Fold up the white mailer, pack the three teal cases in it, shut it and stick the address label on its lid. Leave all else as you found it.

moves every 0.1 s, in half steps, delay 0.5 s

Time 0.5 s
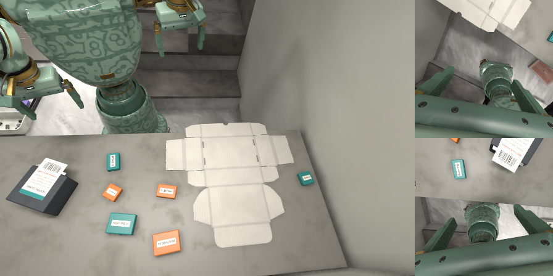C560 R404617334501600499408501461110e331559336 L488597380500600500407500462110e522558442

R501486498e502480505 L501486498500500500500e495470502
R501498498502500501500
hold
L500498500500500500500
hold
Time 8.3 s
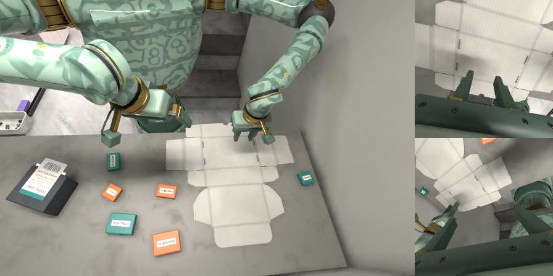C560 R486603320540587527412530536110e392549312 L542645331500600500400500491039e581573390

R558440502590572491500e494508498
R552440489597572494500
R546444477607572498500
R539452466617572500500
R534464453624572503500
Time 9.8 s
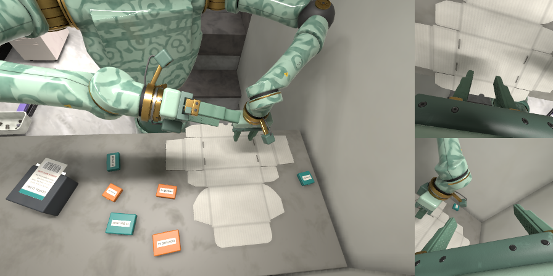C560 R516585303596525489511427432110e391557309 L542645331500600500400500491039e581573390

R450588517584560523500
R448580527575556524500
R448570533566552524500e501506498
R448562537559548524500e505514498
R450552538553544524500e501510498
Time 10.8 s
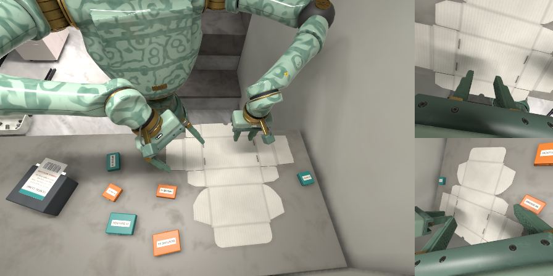C560 R492627307553584488422543454110e393564307 L542645331500600500400500491039e581573390

R482508517513512510500e504504500
R491506511507508505500
R496502505503504503500
hold
hold
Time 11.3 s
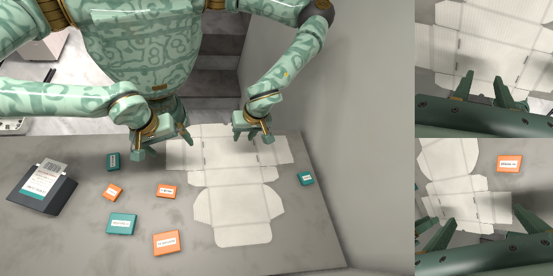C560 R484634315537593501408536487110e393565307 L542645331500600500400500491039e581573390

L501540503
L503580503
L504592501
L502580501498502499500
R499498502 L499564502
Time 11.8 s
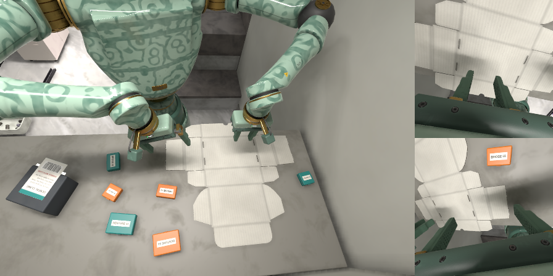C560 R482635316534594503406534492110e394565307 L542645331500600500400500491039e581573390

L499552502
L500542500
L500532500
L501516498
L501514492499500502500
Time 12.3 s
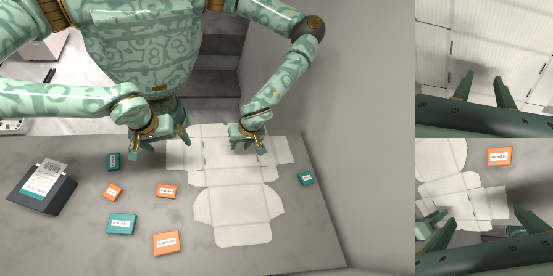C560 R482635316534594503406534492110e394565307 L542666332500600500400500492039e580585388

L503514477
L505514461
L506514453
L505514455
L501500498500500500500
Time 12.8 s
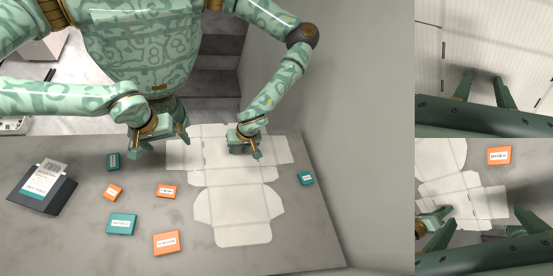C560 R482635317534594503406534492110e394565307 L542671332500600500400500492039e579588387

hold
hold
hold
hold
R500500500 L499486502
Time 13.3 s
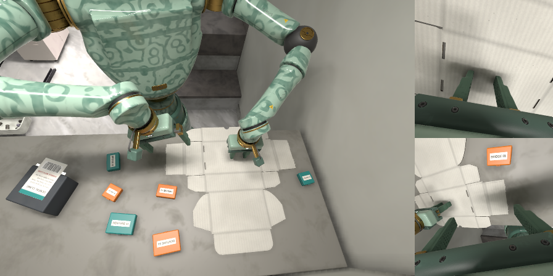C560 R482635317534594503406534492110e394565307 L543671327501600501400501491039e576588384

R507500499500500500478 L502468501500500500510
R544502487500500494500 L509444495
R581502475501500487468 L515434489500500500510
R596506470502500486500 L525450480499500502500
R596510470500500485479 L532474474499502504510
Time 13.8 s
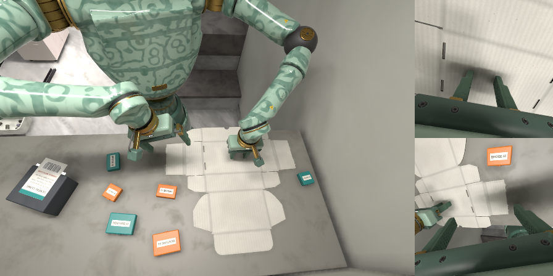C560 R482635316534594503406534492110e394565307 L543670327501600501400501491039e576588384

R591514472500500483500 L541486469
R588516473500500483485 L549490464499502504510
R581520475500502485500 L557492456
R579526476500502485500 L567496452499500504510
R572544477499500487500 L578496445499500504500
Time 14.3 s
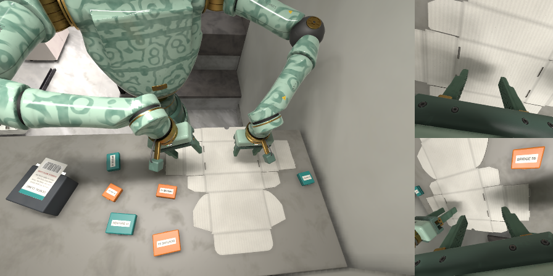C560 R501637310542591504410542492045e407572306 L548658322499600500400499492069e578582385

R562554480499500491500 L579498443
R537540489498500495500 L551500464497502501500
R512514496 L518498488
R500500500499502497500
R497498501
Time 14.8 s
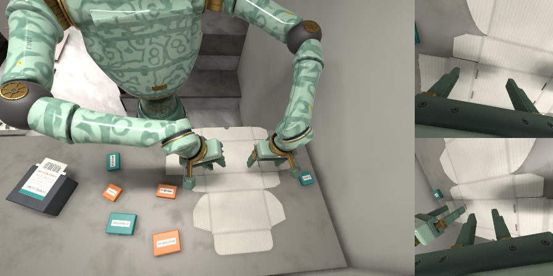C560 R523644304553584505416554493030e422584310 L565656310495600500400495493089e574584380

hold
R500506500 L500506500
R500536500 L499534502
R499568502499500497500 L499564502
R500576500 L497570501
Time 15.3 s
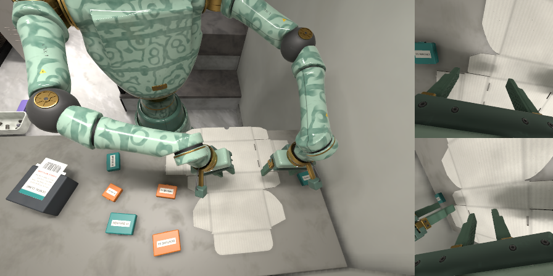C560 R527649302556583505417556493030e427589312 L571656306494600499400494494089e571586377

R500562500501500498500e508534512 L496556500500498500500
R499544502501500498500e507524509 L496538500
R497532501e505520509 L497524501
R498518499 L497516501
R500514500
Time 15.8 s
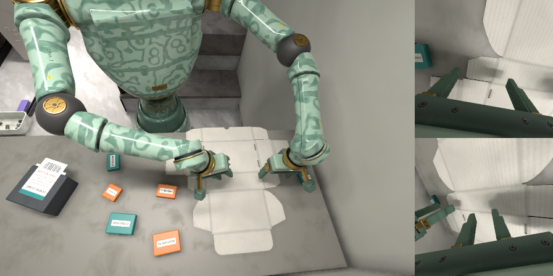C560 R528661302556582504418557493030e428596314 L571667306494600499400494494089e569592376

hold
hold
L493508501
L487502501
L478500500
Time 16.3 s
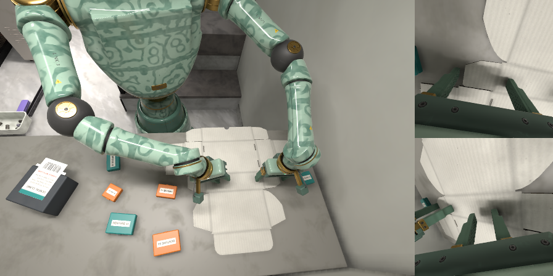C560 R527667302558582505419558493030e429600315 L571671306497600499400497493089e567594374

L475500498
L481496499
L486490498500500504496
L487478499500500511500
L486466498499502519484
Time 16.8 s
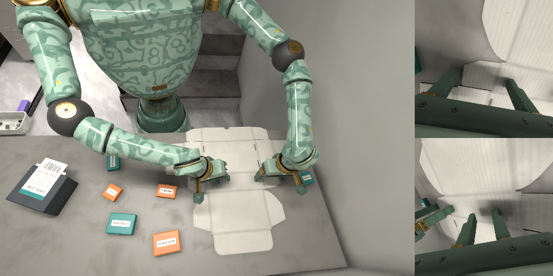C560 R527667302557582505418557493030e429600315 L569671306497600499400496493090e567594375

L484456496497502529500e510484506
L476452495498502536480
L472452495497502540500
L467462495497500540482
L460474497497500540500
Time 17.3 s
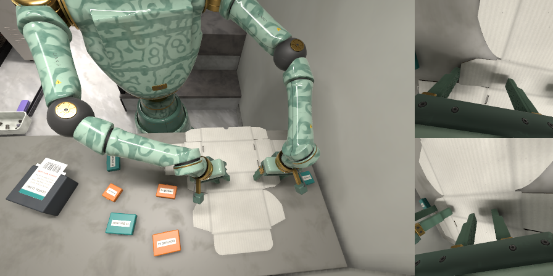C560 R527667302557582505418557493030e428599315 L569667306492600499401492493076e569592376

L445496497498500538492
L439522495499500534500
L447544494498500527500
L465556497498500514500
R502510501 L483554500
